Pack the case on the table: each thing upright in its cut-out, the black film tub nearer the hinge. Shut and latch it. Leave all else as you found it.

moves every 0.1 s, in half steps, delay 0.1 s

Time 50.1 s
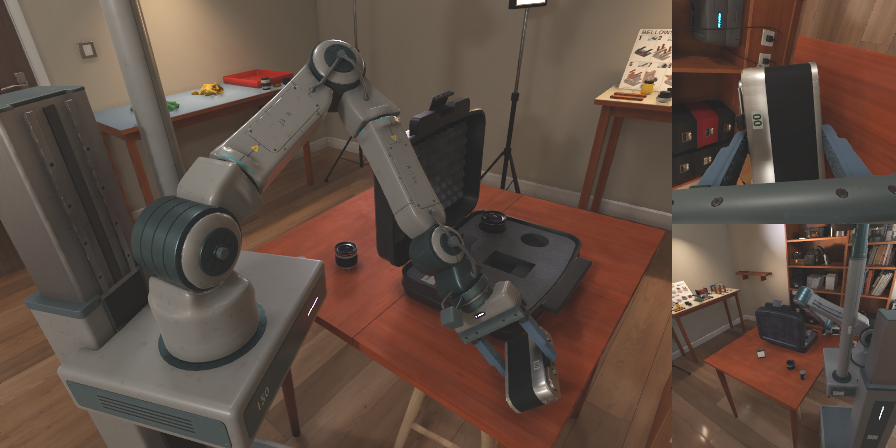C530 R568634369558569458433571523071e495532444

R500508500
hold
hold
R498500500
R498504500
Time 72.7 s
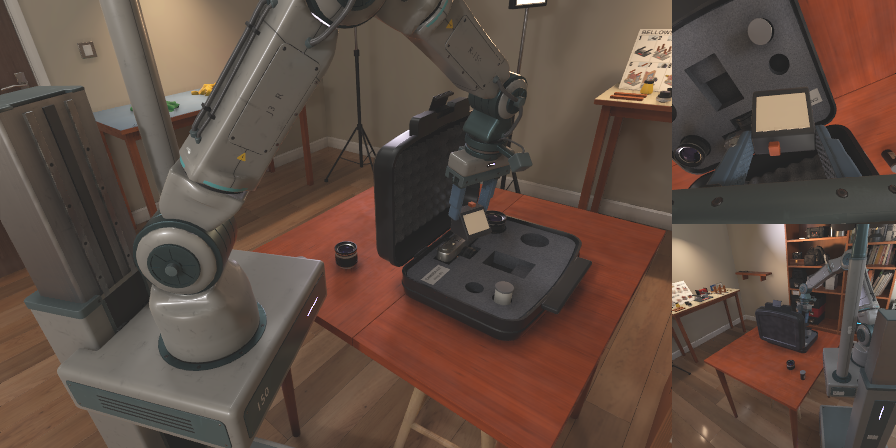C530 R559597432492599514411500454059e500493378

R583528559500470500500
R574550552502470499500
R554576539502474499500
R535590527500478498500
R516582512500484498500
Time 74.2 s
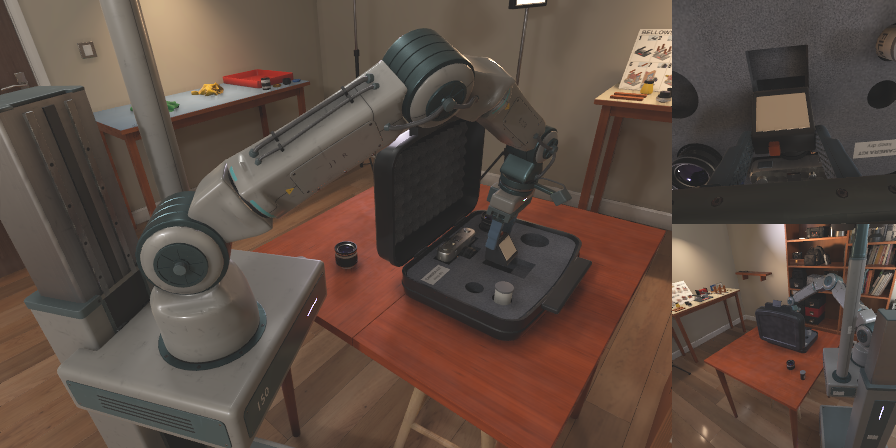C530 R579626447489599511431500427059e526526391

R498532500
R500542500
R500538500
R500524500
R498510500500498500500
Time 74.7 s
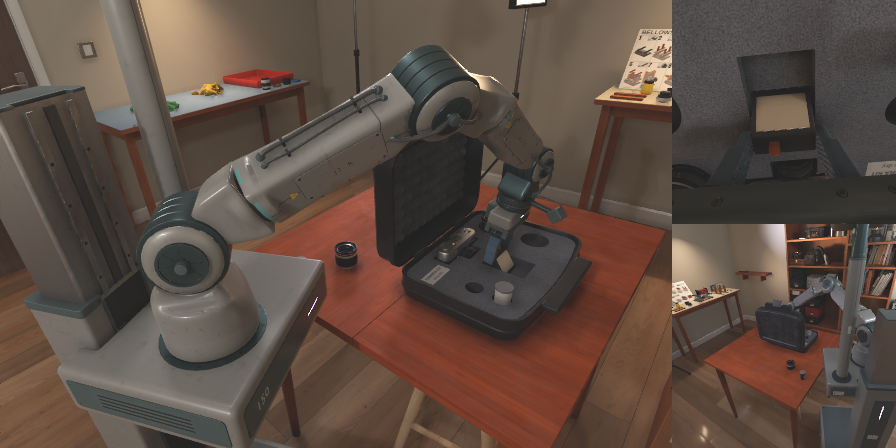C530 R579634447489599511431500427059e528530392

hold
hold
R500500500500500500515
hold
hold
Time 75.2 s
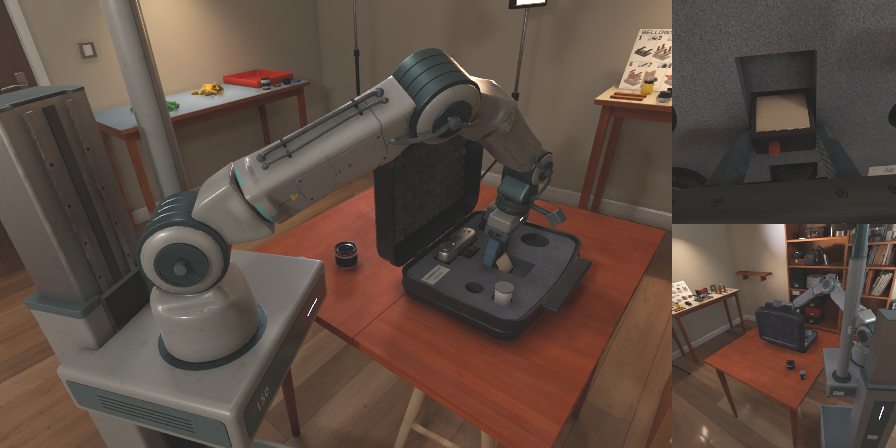C530 R579635447488599510432500427074e529532392

R500498498
R500494498
R499472498502504500500
R489448493502508500512
R459440480503518503500
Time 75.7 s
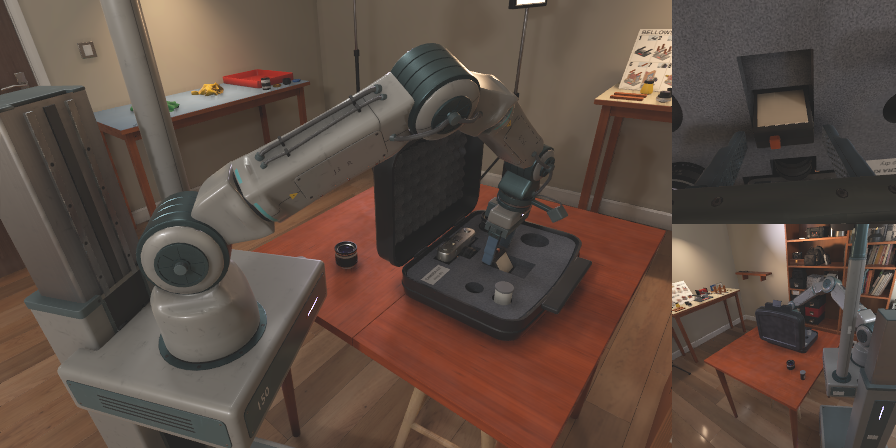C530 R579631446489599511430500428074e528530391

R427448469505526505500
R409466460505530505500
R401484458505530503500
R399494458505530505500
R397498457505530505500
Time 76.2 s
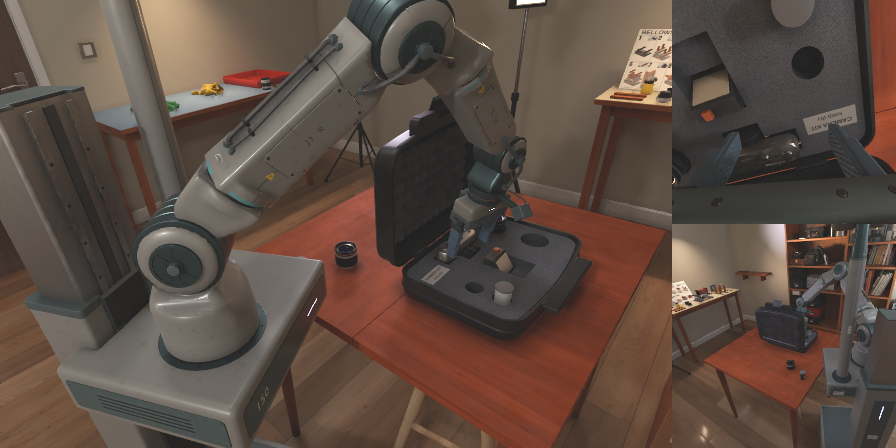C530 R557622437490598519415501448086e516509381

R397500457503528507500
R397498459502528509500
R396498463500530510500
R394500469497530514500
R396500480492530519500
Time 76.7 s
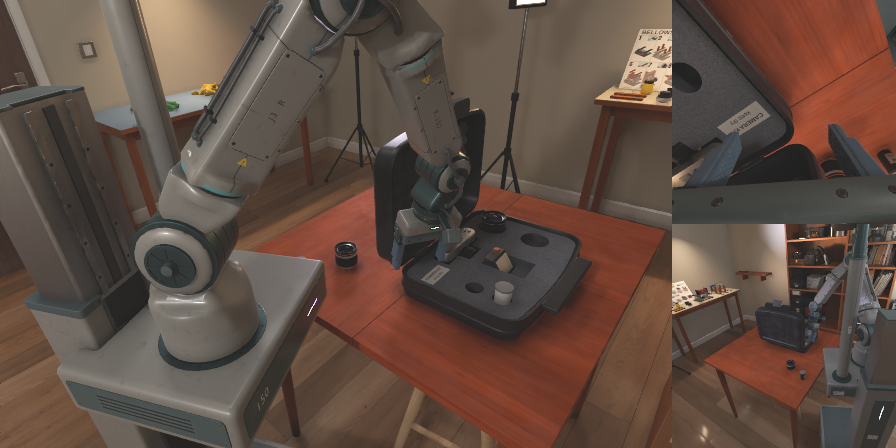C530 R529621426489597523403495474086e502495374

R400500487489530522500
R403500500485528519500
R407500513480528514500
R411500537478528507500
R418500559479528501500
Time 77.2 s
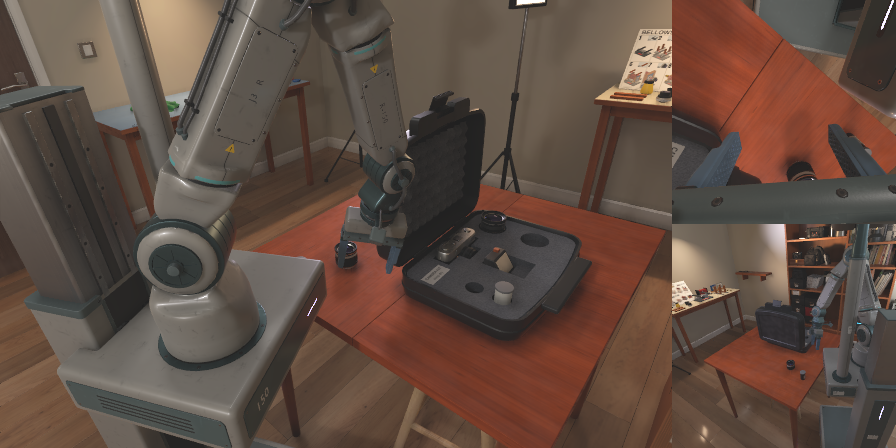C530 R503621425480597515402479504086e491488380

R435500577485528492500
R453502588492528484500
R477502591503528478500
R495500589514524477500
R507498576522518476500
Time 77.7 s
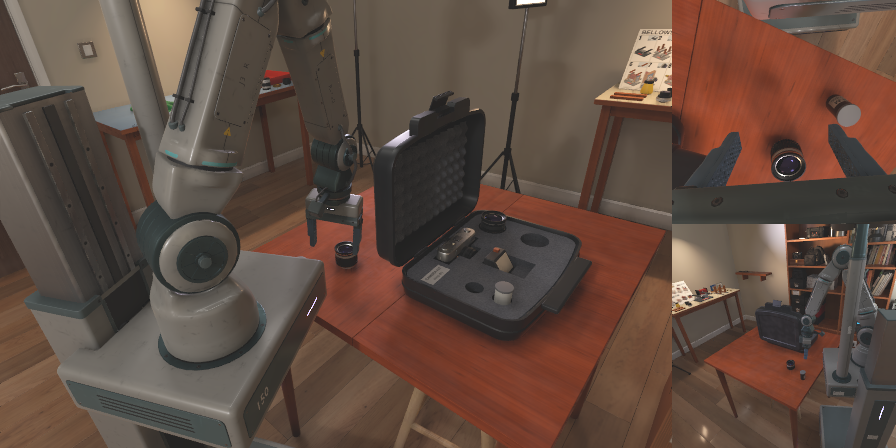C530 R490622450498599514406494533086e475486405

R512500562528514478500
R517506557529516480500
R517516557528516484500
R514530546519514488500
R511536531512512493500
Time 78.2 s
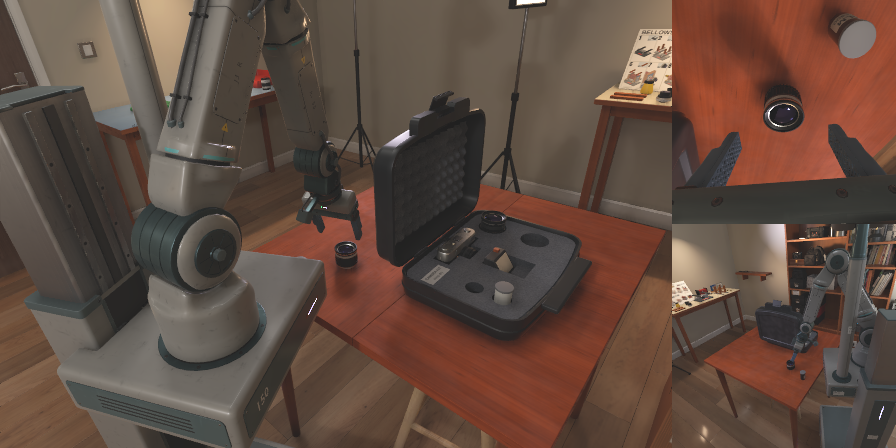C530 R494625466518592535411500545086e470489416

R507524516
hold
hold
hold
hold
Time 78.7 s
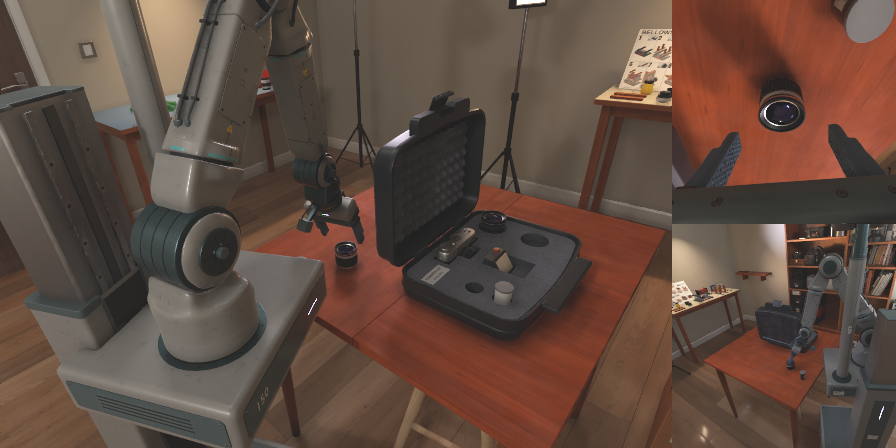C530 R495628468520591537412500548086e471492420

hold
R501516502500500500490
R505532505
R506542508
R504542507
R503536505
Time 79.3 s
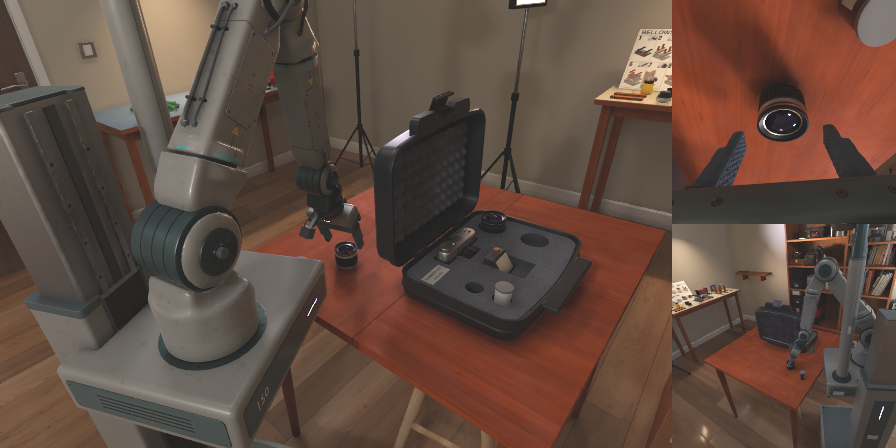C530 R496634469520591537412500548076e474496425

R503528505
R501514502
R500504500
R500500500
hold
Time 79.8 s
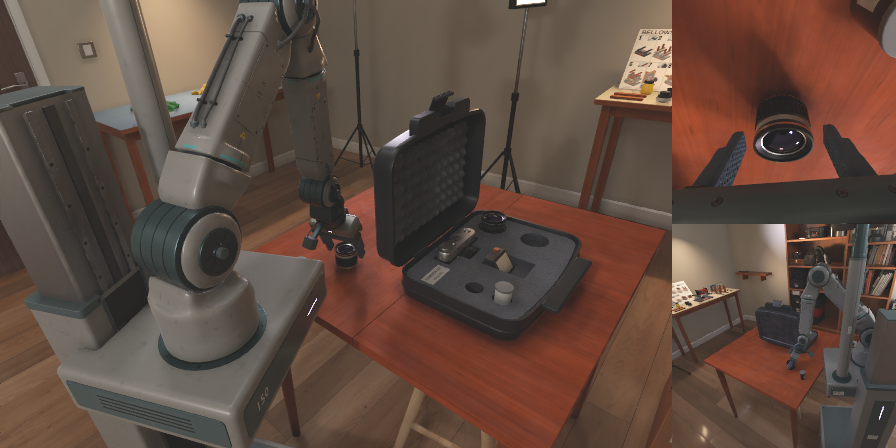C530 R496640470520591537412500548076e477501430

hold
hold
R500500500500500500460
R500500500500500500460
R500500500500500500460
R498500500500500500490
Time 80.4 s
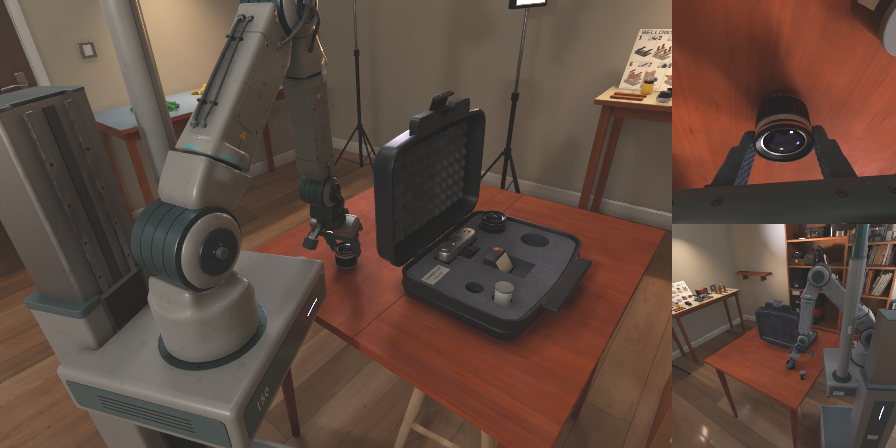C530 R496640470520591537412500548054e477501430

R500484500500502500490
R500458498500502500490
R499428496497502503500
R494406492490504508500
R486398482482506514500
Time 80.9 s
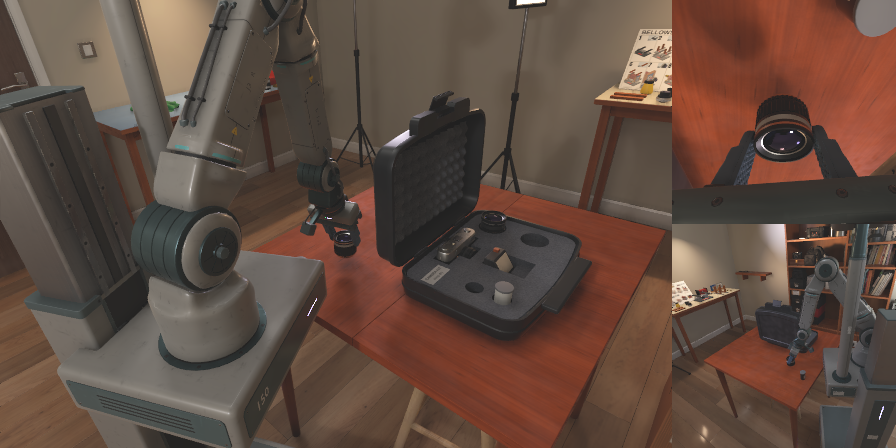C530 R496629469519592535413499549055e473495424

R471402466479508518500
R459426445477508521500
R449460428474510523500
R461486413474512525500
R489496399478514526500
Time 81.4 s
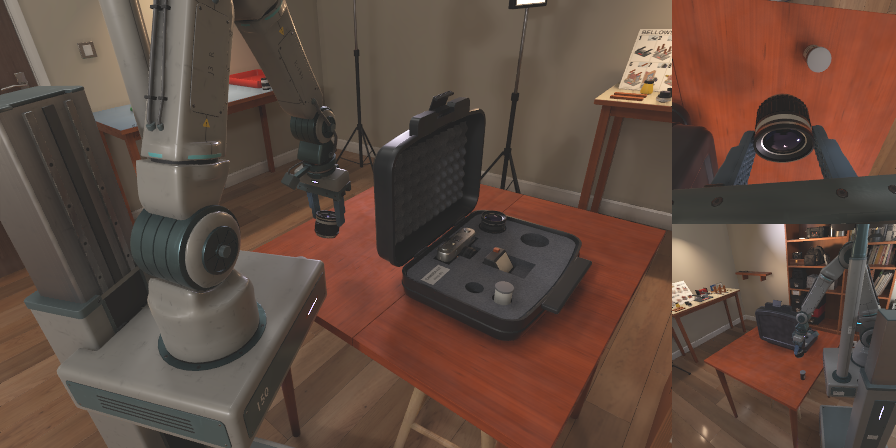C530 R486611456503599514418495557055e459481405

R520498398486516525500
R543500403495514521500
R561500414501512515500
R572500422506512508500
R582500433511510498500
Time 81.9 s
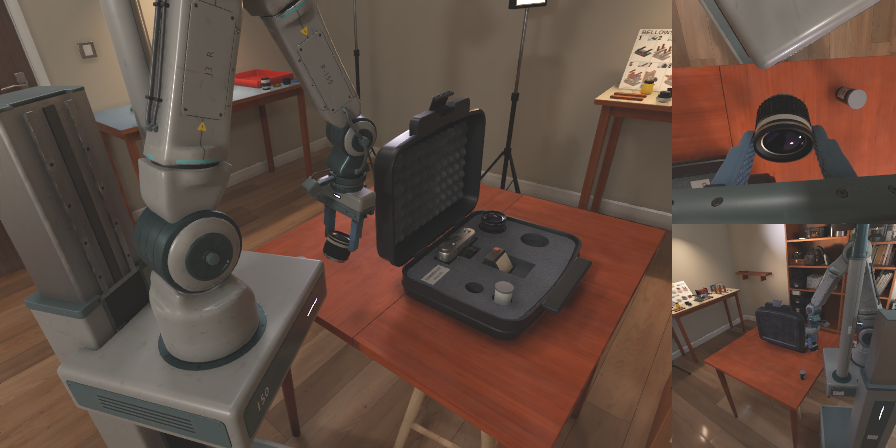C530 R498611429486599509428483568055e467480394

R593500444513508487500
R604500461512506476500
R607500480507506469500
R610500497504506464500
R611498510501506461500
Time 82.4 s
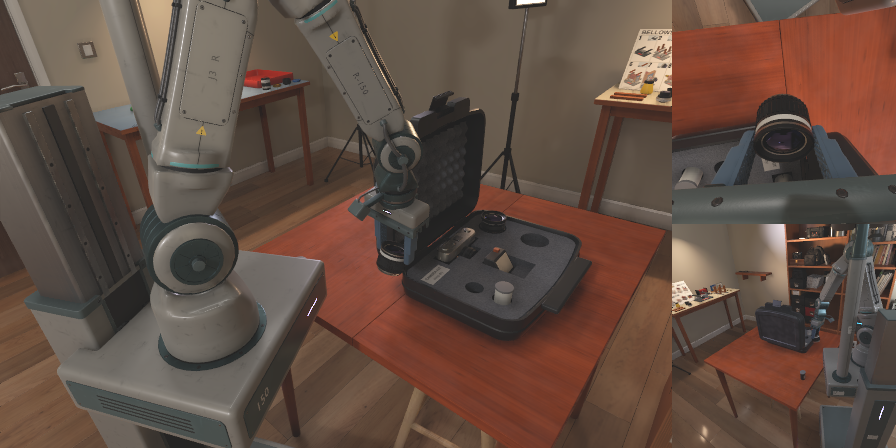C530 R523611420505598518430490571055e473481389

R610496522500508463500
R609496534500508467500
R607498542498508475500
R603498551498508481500
R600498556499510485500
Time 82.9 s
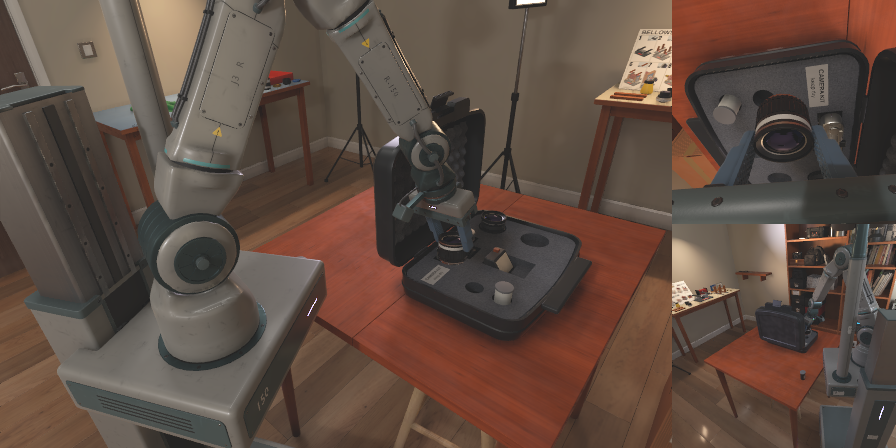C530 R555610428535592516436511576055e483488400

R595498559502510492500e532542565
R592498565505508497500e538546556
R590498564508508500500
R590498562510508500500
R590498562512508503500
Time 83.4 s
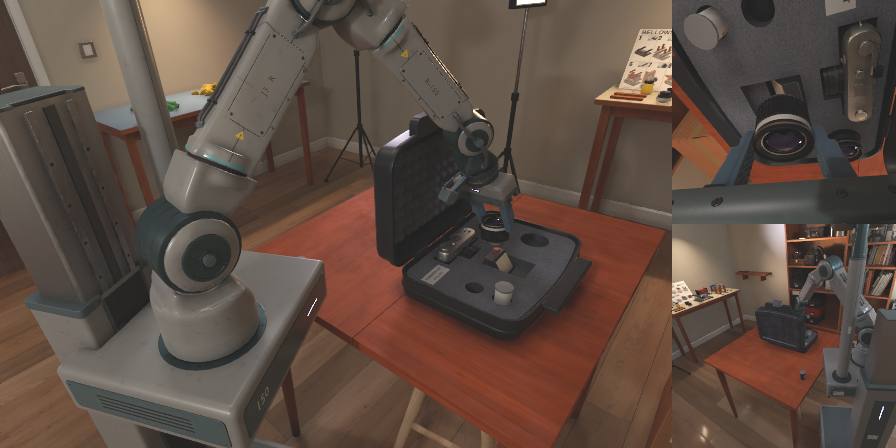C530 R578610443538591516442510581055e492498412

R590500564511510505500
R590504564509510504500
R585516559508510502500
R580534554506510499500
R562546543504508499500
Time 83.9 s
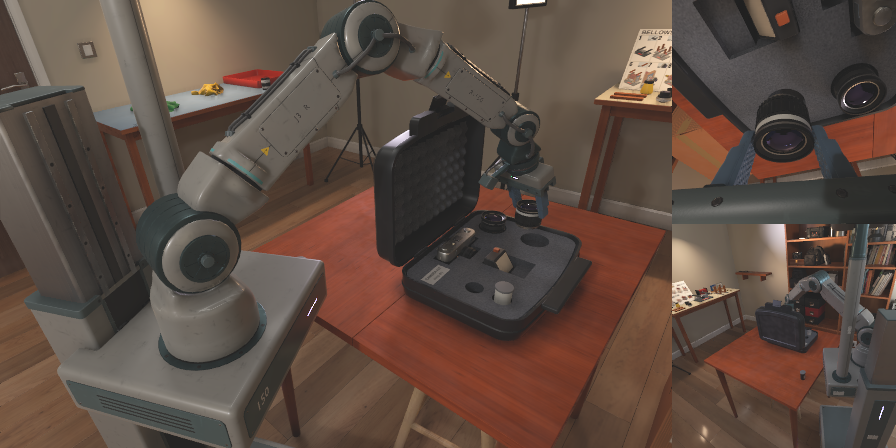C530 R602613459536591520449501586055e507516420

R535552527
R514538511500502500500
R503516503500502500500
R498502501
hold
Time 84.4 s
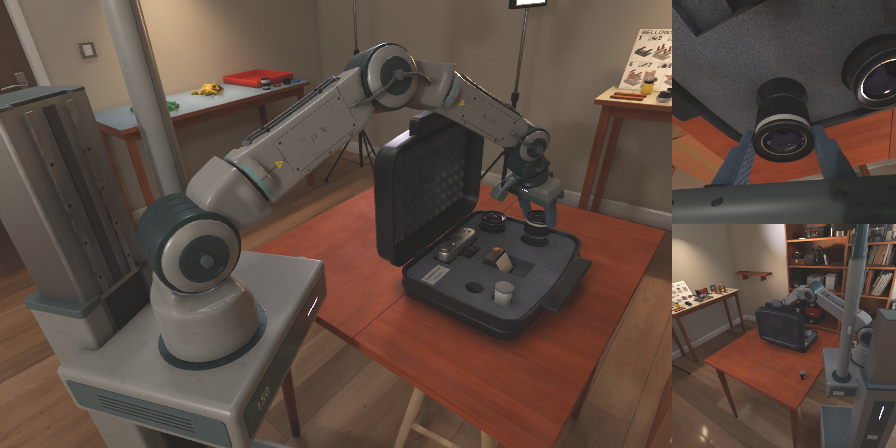C530 R609623464537591520452500588055e514531424

hold
hold
R500512498
R502526499
R502532499
R500526500
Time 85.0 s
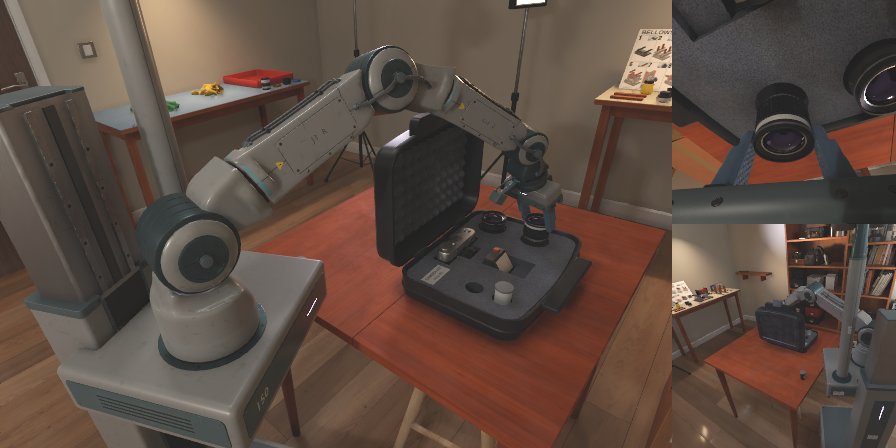C530 R609626464537591520452500588055e515533425

R498524500
R500522500
hold
R500502498
hold
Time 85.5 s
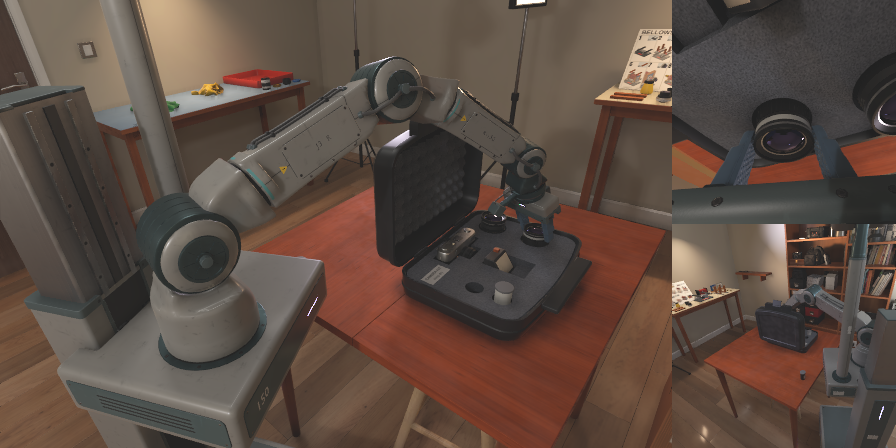C530 R610632465537591520452500588055e516536425

R499502498500500500500
hold
hold
R500502500500500500515
hold
hold
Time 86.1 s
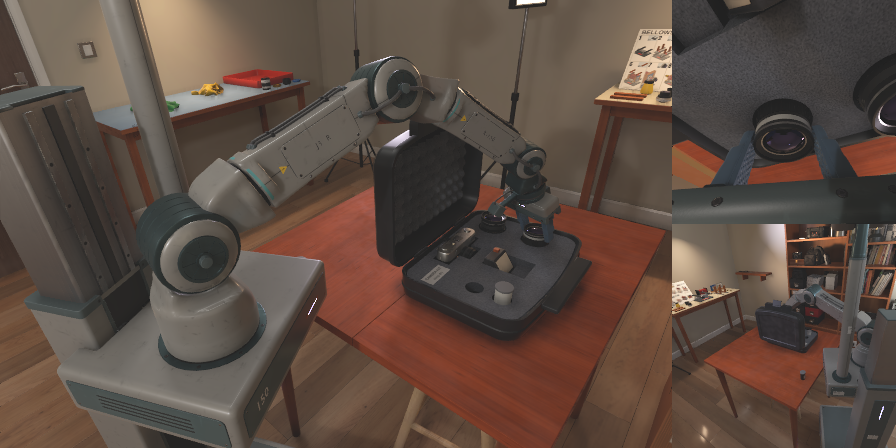C530 R610632464537591520452500588062e516536425

hold
R498494500
R496474499e488484505
R494454499e485472503
R496462499e494476492
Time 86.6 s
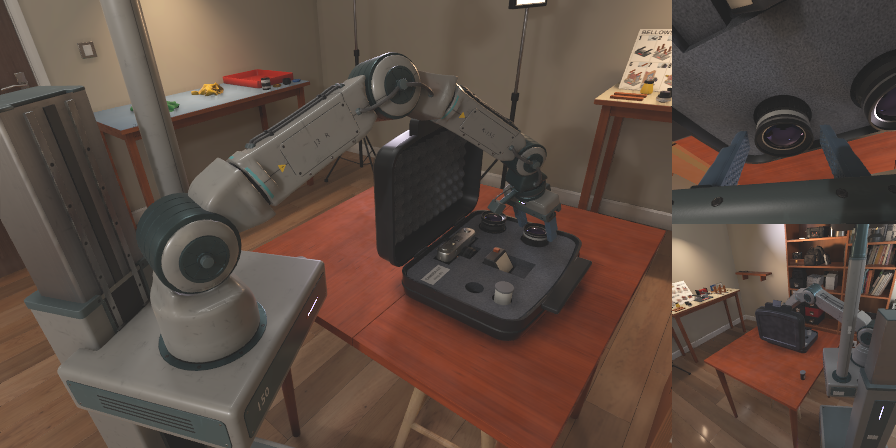C530 R609628464537591520452500588070e515535425

Re505490487
R499496498500500502494
R484466488e492464482
R464436477498498501500
R439444461497498503500
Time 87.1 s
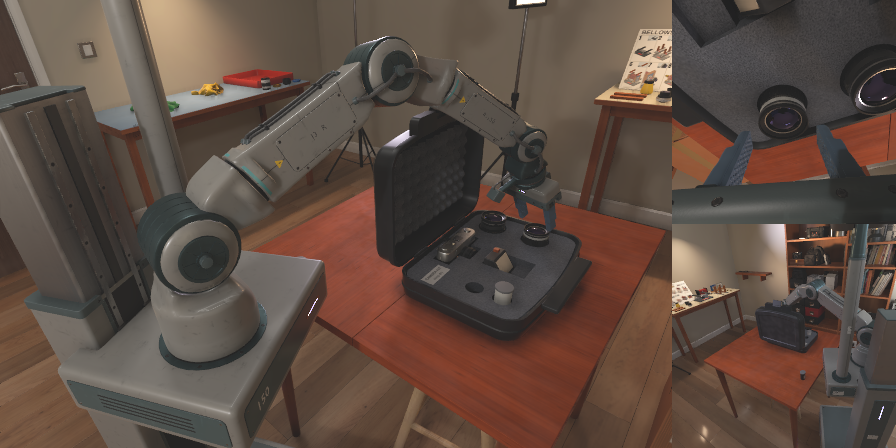C530 R607620462537591520452500588064e514528422

R420474448
R413494443499498506500
R411498440497498505500
R411500442497500505500
R408500444497500505500
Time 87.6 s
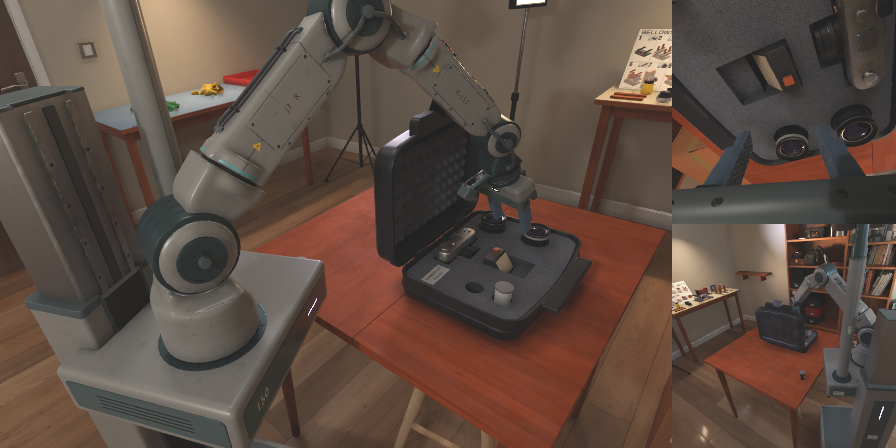C530 R585615448533593518451500587064e503507413

R409500440497498505500
R411500440
R411500442499498506500
R408500446496498507500
R405500449496498509500
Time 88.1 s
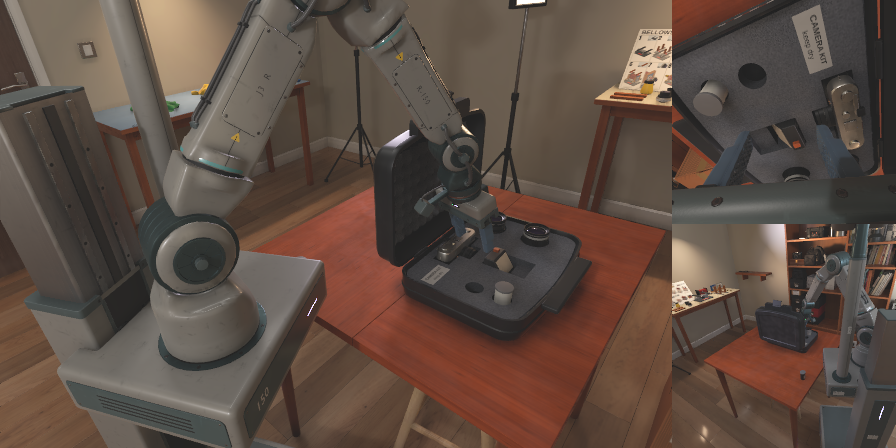C530 R560615432529594517450500586064e492493402

R402502454496498509500
R401502458493500513500
R398500464490500518500
R393500475487498522500
R391502483484498525500
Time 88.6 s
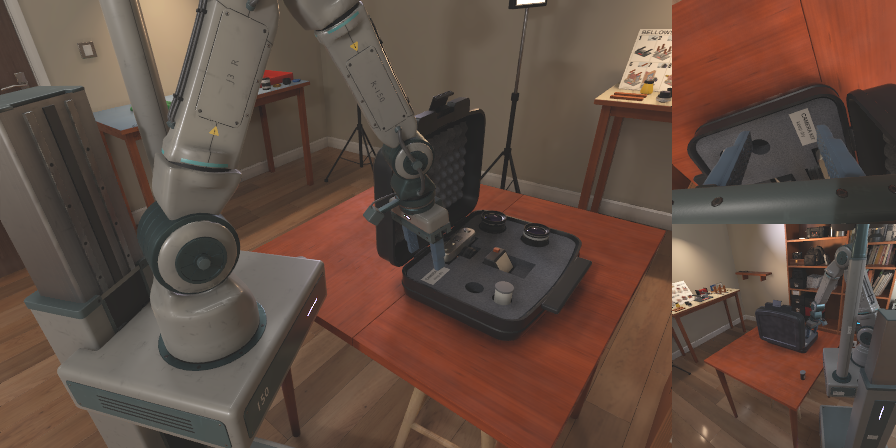C530 R533615420517598511449499586064e479485396

R391500499482498525500
R394500514483498521500
R402500534482498514500e453496534
R410500549484498507500e454500540
R417500563488498499500e453500534
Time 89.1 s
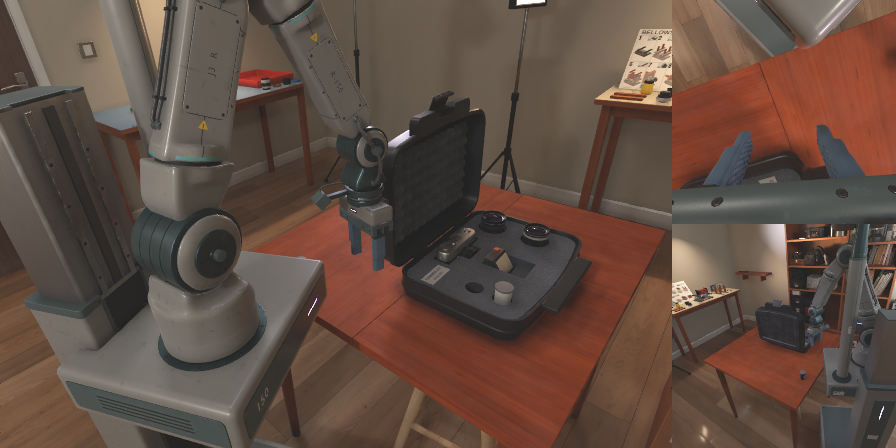C530 R504616424500600496447504585064e466482401

R422500568493498494500e454502528
R426500571500498492500e453502524
R425500573504498491500e452500522
R426500571509498490500
R426502569512498491500
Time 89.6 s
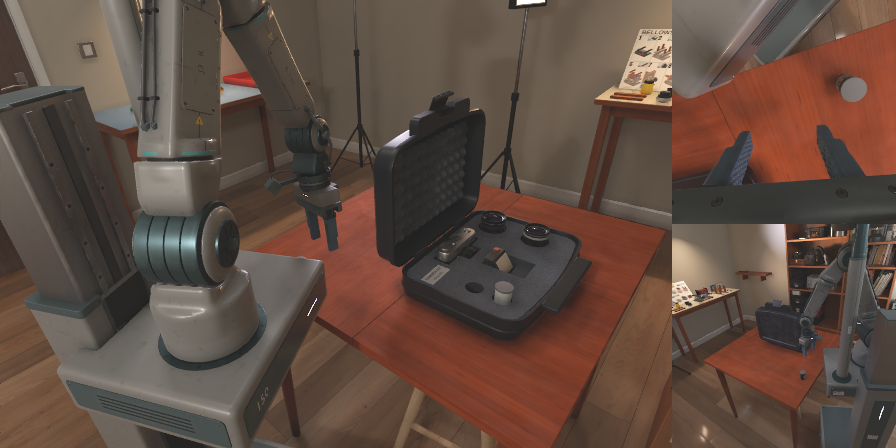C530 R483616443507600494446509584064e453482409

R430518564518500492500
R438538553522500493500
R461548534517500496500
R487550513
R500532502
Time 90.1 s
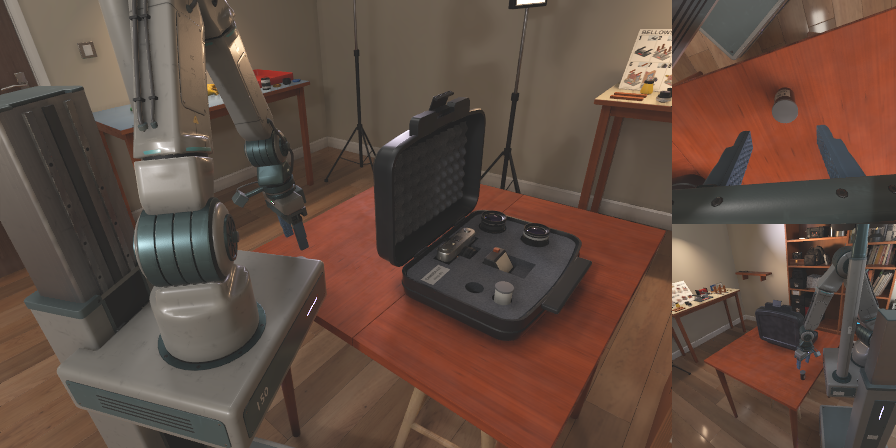C530 R468625456514599508446501584064e443487420

R500512500501498502500
hold
hold
hold
hold
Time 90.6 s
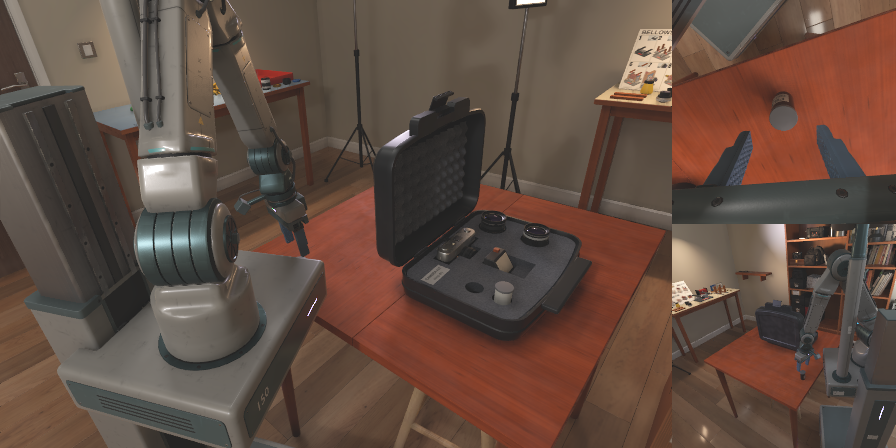C530 R468627456513599509445500584064e444488422

R500516500500500500490
R500534500
R501544502
R501544502
R502538500
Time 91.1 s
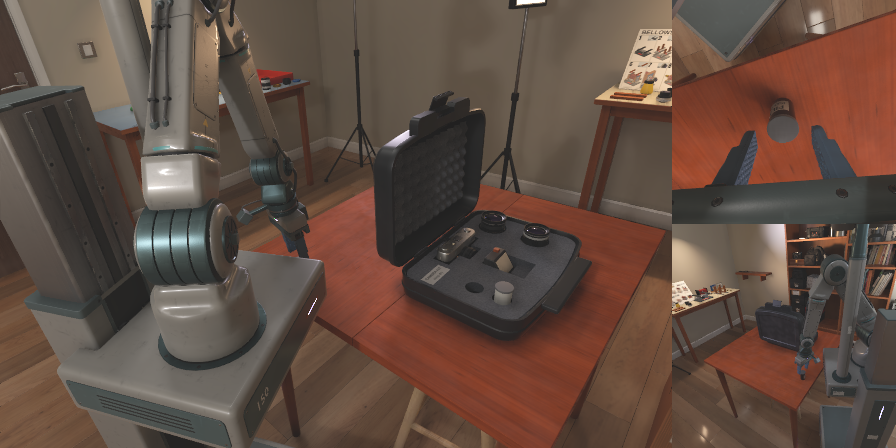C530 R468634457513599509445500584054e446492428

R502530500
R500516500
hold
hold
R500500500500502500476
hold
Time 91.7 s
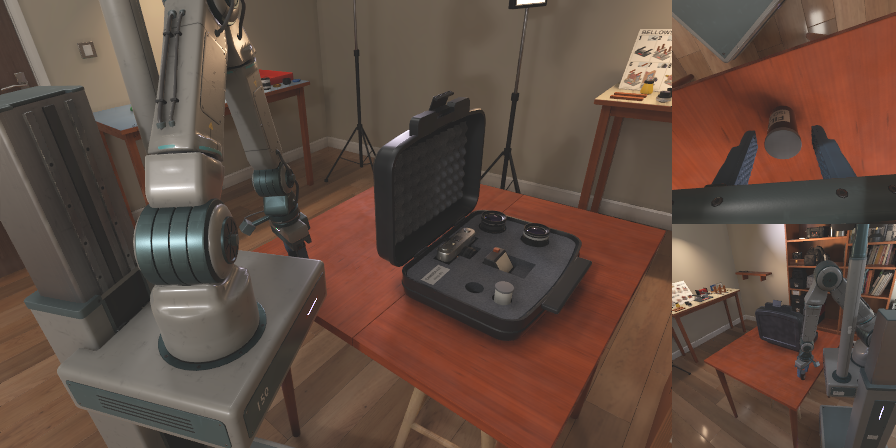C530 R468639457513599509445500584054e447496434

hold
hold
R500494498
R505474495498500500500
R513454489496502501500
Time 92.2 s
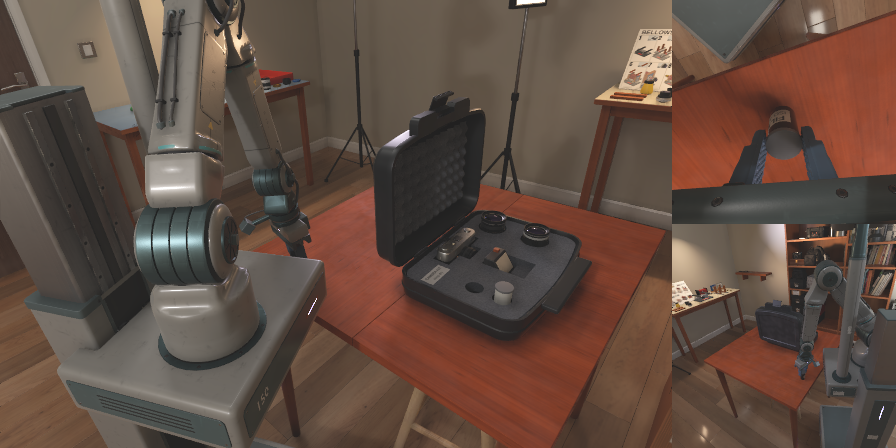C530 R468638456513599508446500584033e447496434

R537456464486508505500
R564470439477512509500
R576480430479514511500
R575484427485514511500
R575484425491514510500
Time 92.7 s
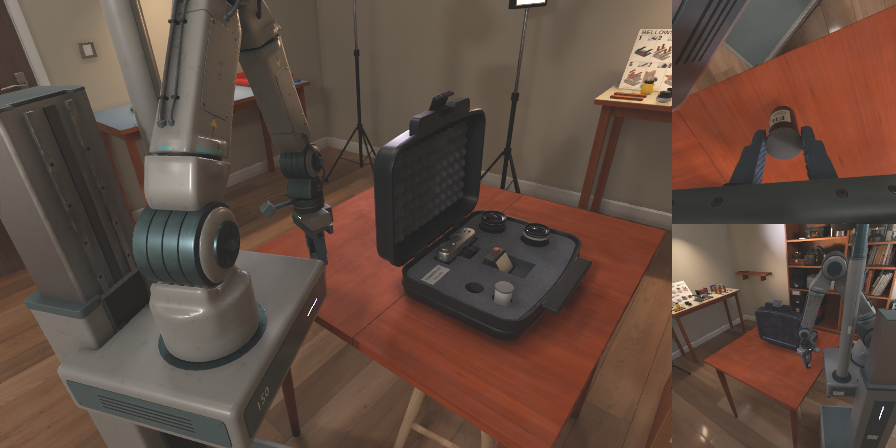C530 R482629443506600493453509588033e457490423

R575486425496514507500
R575486427501514506500
R576486430503514503500
R583486433507514497500
R588486441510516494500
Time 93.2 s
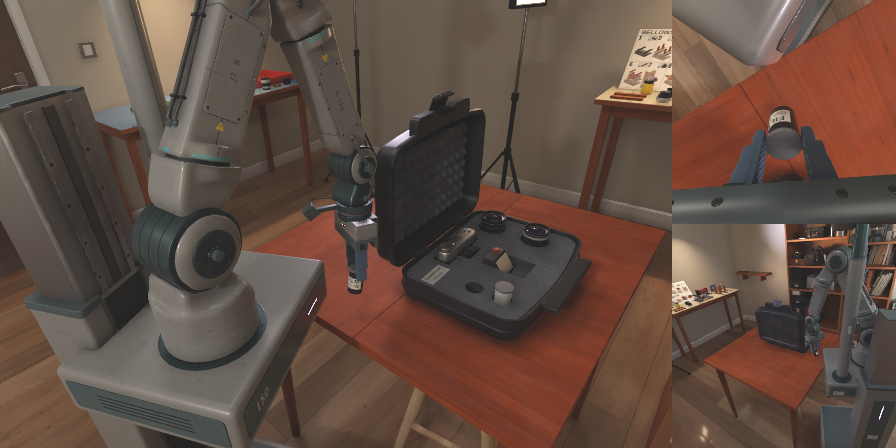C530 R504626424499600493465507593033e473487410

R593484452509516490500
R601484464510516486500
R605484480508516483500
R607484492506516485500
R607484509505514489500
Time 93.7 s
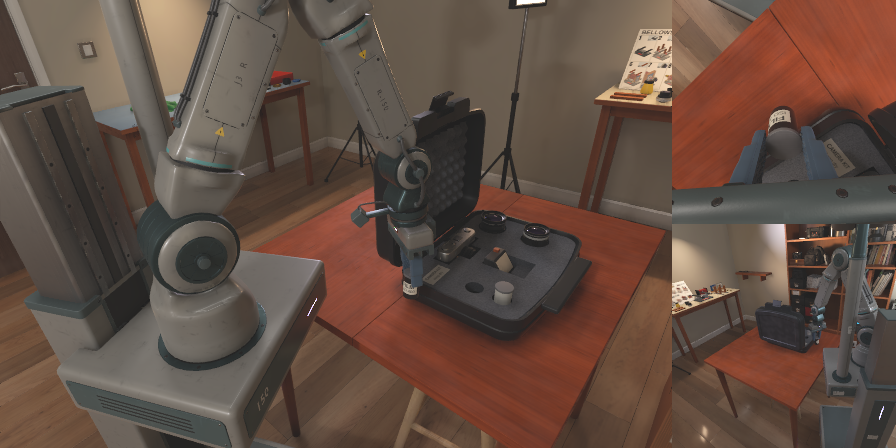C530 R534621414511599501481501598033e484488399

R606486521504514491500
R603490533501514494500
R594496537501514496500e536536537
R571510531500512498500
R545522519500508498500
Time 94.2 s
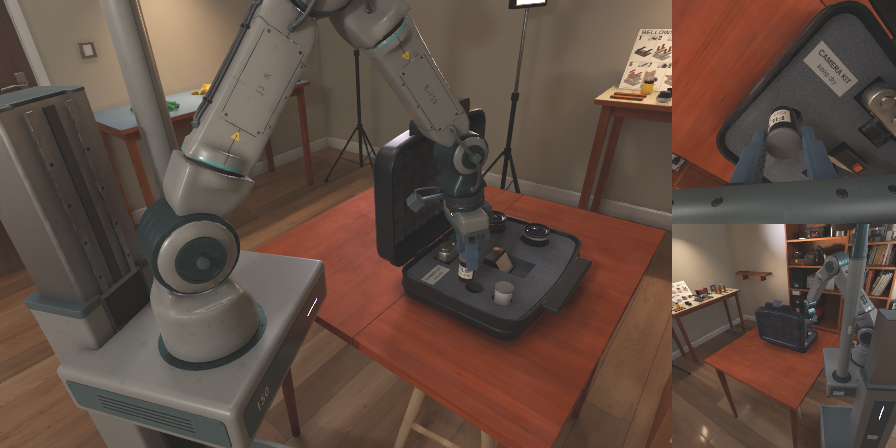C530 R559620422515599501494500600033e494496406

R521518507500504498500
hold
hold
R500498500
hold
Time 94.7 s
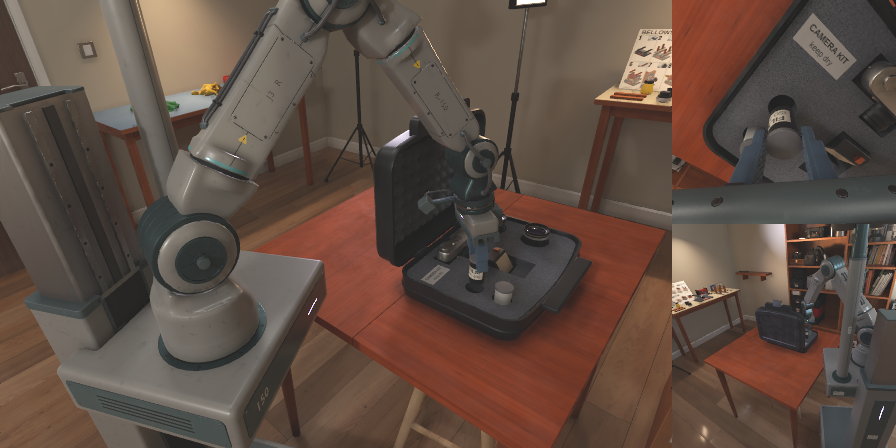C530 R562622423516599501496500600033e496498407

hold
R496510499
R495522497
R497526497
R500522500
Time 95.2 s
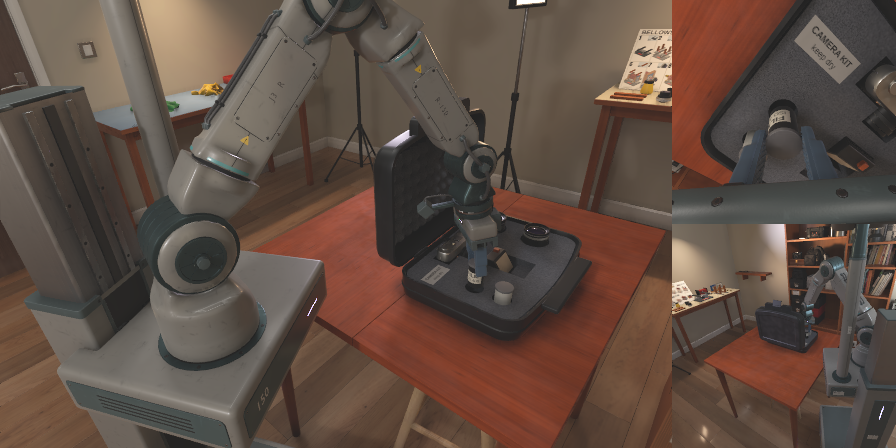C530 R562625422516599501496500600033e497499408

R500524500
R500524500
R500524500
R498520500
R500512500
